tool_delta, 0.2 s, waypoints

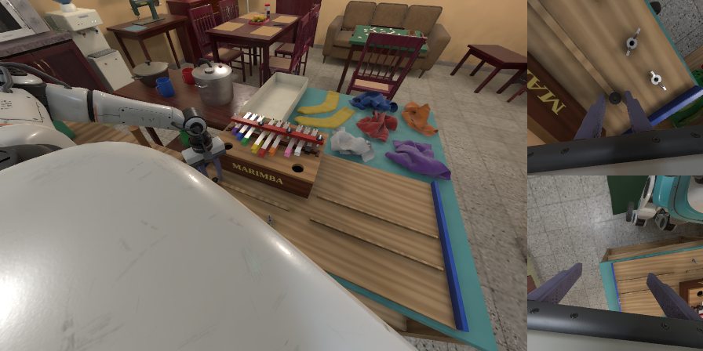R 393 85 -114, 0 100 0, -74 0 67, 128. L -193 549 419, 0 100 0, -81 0 -59, 38. Base. Head 42 52. Camera 581, 0 78 62, 100 0 0

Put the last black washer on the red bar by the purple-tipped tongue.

R500500500 L500500500500500500462 E499500
